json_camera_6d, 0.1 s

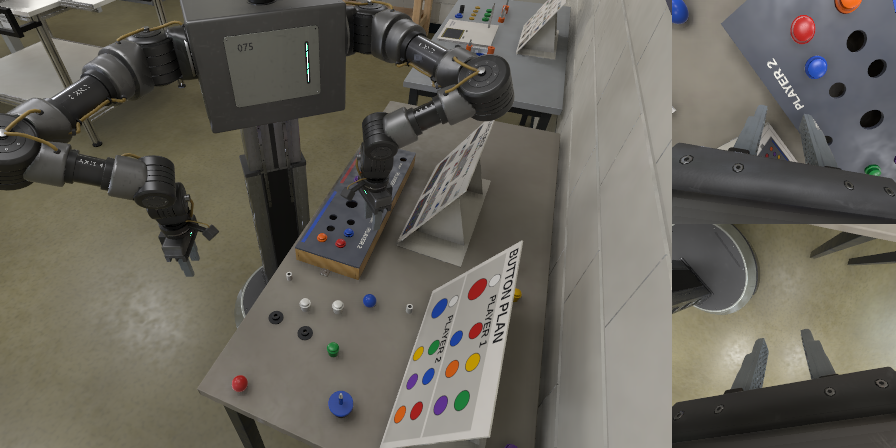R -355 99 1023, 1 71 70, -2 70 -71, 40. L 99 -11 1131, 1 72 70, -36 -65 67, 40. Base. Camera 907, -1 -71 -70
{"right": {"position": [-0.355, 0.099, 1.023], "rotation": [1.000, 0.008, -0.021, -0.021, 0.702, -0.711], "gripper": 0.040}, "left": {"position": [0.099, -0.011, 1.131], "rotation": [-0.935, 0.257, -0.246, -0.356, -0.650, 0.672], "gripper": 0.040}, "base": [0.000, 0.000, 0.000]}

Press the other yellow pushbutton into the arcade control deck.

{"right": {"position": [-0.357, 0.103, 1.022], "rotation": [1.000, 0.007, -0.022, -0.021, 0.706, -0.708], "gripper": 0.040}, "left": {"position": [0.097, -0.008, 1.129], "rotation": [-0.935, 0.259, -0.243, -0.355, -0.653, 0.669], "gripper": 0.040}, "base": [0.023, -0.001, -0.054]}
